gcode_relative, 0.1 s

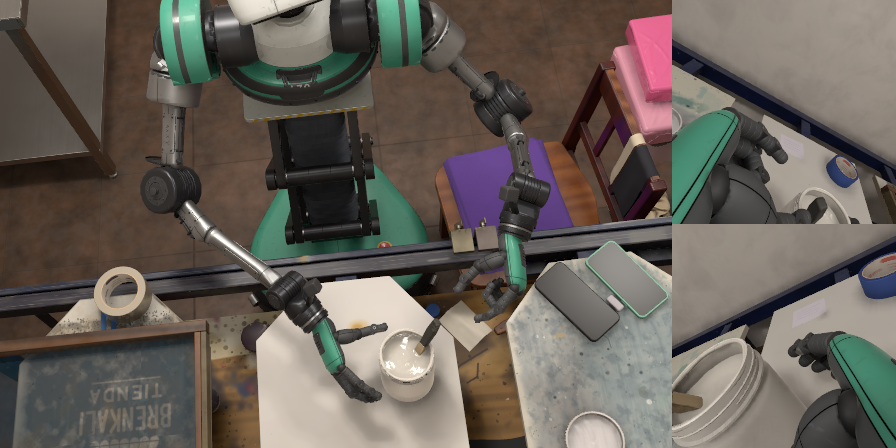R 639 98 98, 18 91 -38, 98 -20 -1, 96, tips 15 -20 119, 21 113 120, 4 112 122, -13 113 118, -28 106 101. L 592 268 246, 40 -83 -38, -90 -44 0, 30, tips 15 -16 124, 15 -78 125, 6 -44 74, -10 -41 66, -22 -40 59. Camera 1086 117 1657, -43 -5 -90, 8 99 -9

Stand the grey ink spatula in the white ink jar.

T1 G91 G1 X-2.1 Y-12.1 Z6.5
T1 M100 (thumb) 0.1 -1.5 -1.0
T1 M100 (index) 0.0 1.6 -1.5
T1 M100 (middle) 0.0 1.2 -0.8
T1 M100 (ring) 0.0 1.1 -0.7
T1 M100 (little) 0.3 1.7 -0.9
T2 G91 G1 X-3.1 Y6.0 Z5.5 A0.0 B0.0 C0.0 S33.1
T2 M100 (thumb) 0.0 1.0 0.0
T2 M100 (index) 0.0 -1.5 0.0
